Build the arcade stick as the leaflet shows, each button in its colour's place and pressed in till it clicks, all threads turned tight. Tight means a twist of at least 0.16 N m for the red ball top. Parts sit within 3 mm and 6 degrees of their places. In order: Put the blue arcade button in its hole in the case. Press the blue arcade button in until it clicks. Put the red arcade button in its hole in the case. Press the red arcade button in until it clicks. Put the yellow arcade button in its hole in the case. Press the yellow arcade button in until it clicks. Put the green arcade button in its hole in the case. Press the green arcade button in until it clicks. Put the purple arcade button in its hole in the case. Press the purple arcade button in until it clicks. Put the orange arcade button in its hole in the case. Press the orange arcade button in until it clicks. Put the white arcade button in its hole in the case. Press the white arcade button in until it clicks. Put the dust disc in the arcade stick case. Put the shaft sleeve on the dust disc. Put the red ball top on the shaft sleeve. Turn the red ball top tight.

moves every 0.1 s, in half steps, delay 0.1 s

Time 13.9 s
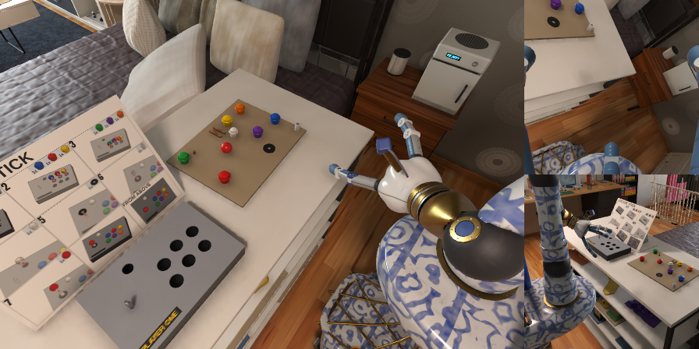C552 R559607334492548587598487516142t500418647i571541647m429541647e620524307

hold
R500498500t500506500i495497500m505497500
R500496500t500512500i490494500m510494500
Rt500511500i490494500m510494500
Rt500509499i491495499m509495499
Rt500506500i491495500m509495500
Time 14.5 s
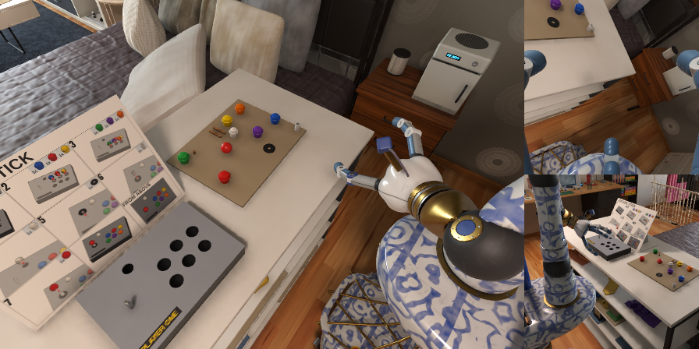C552 R559606334492548587598487516126t500429647i561535647m439535647e620524307

Rt500505500i490495500m510495500
Rt500506500i490494500m510494500
Rt500507500i490494500m510494500
Rt500508500i490494500m510494500 B503505502
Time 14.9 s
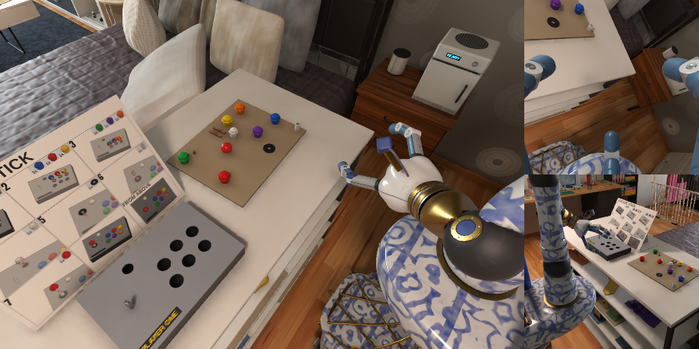C552 R559606334492548587598487516103t500437647i550529647m450529647e620524307

Rt500508500i490494500m510494500 B511516505
Rt500508500i490494500m510494500 B520529509
Rt500508500i490494500m510494500 B527539512
Rt500508500i489494500m511494500 B530543514
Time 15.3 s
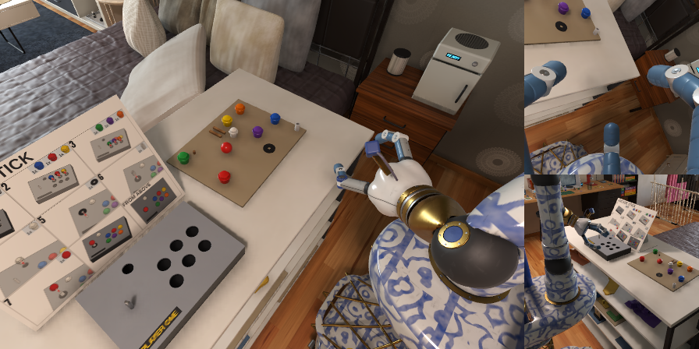C552 R551606331491548587598487518078t500447647i538522647m462522647e613524305

Rt500511500i490494500m510494500 B530543514
Rt500512500i495497500m505497500 B526537512
Rt500512500i496498500m504498500 B519527508
Rt500512500 B509513504
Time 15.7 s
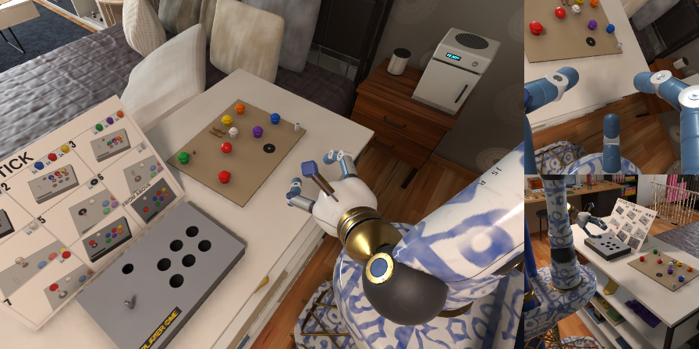C552 R529606322488548587597487521053t500459647i527516647m473516647e592524299

Rt500505498i491495497m509495497
Rt500501500i499499500m501499500
Rt500502500
hold
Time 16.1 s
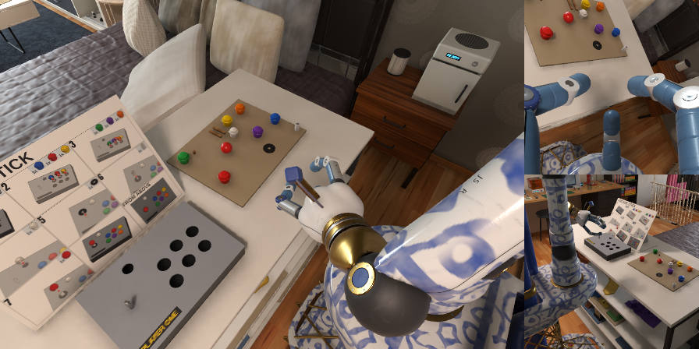C552 R526606321487548587597487522039t500469646i522513646m478513646e588524297

Ri502501500m498501500
hold
hold
hold
hold
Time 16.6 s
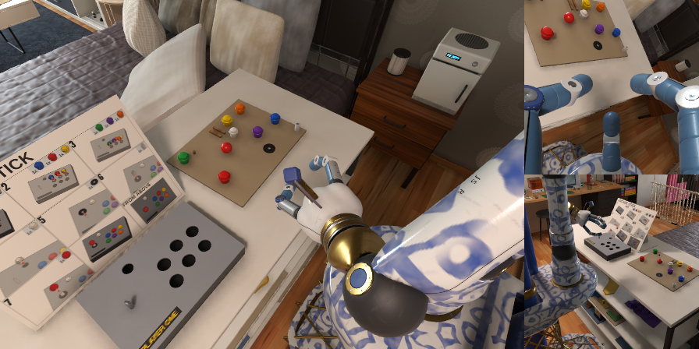C552 R525606321487548587597487522042t500471646i525514646m475514646e588524297

R500502500497504504500
R500506502495508507500
R499512504492516513500
R499516504488522520500
R499522506485530528500
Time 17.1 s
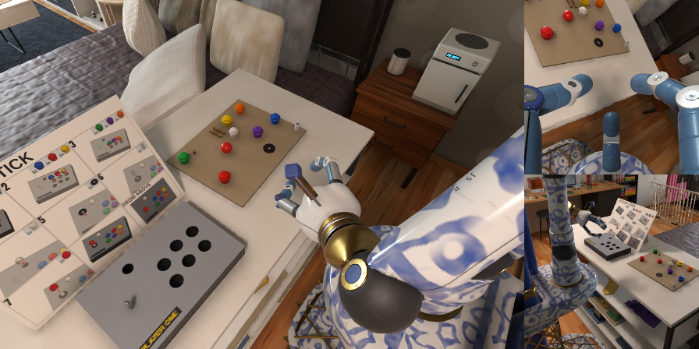C552 R525608321490550586598493516042t500471646i525514646m475514646e587524297

R499528506484538534500
R497530508481546537500
R497534508480556543500
R494538509479564549500
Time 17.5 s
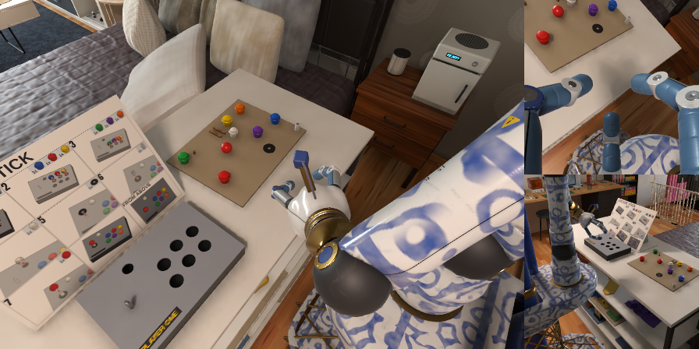C552 R525613322500559581598516488042t500471646i525514646m475514646e584525295

R490542508480572555500
R486542510481580560500
R481544513485590562500
R477546516487598563500
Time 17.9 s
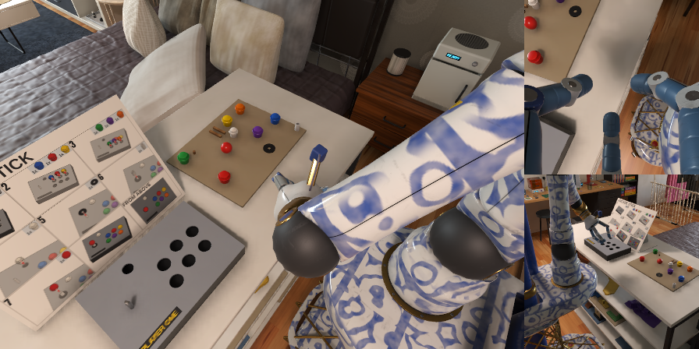C552 R523622324513573568566544439042t500471646i525514646m475514646e577525294

R472546521488606565500e459506513
R467544527490614567500e462508521
R461542536494620566500e461510525
R458542543496628564500e460512527
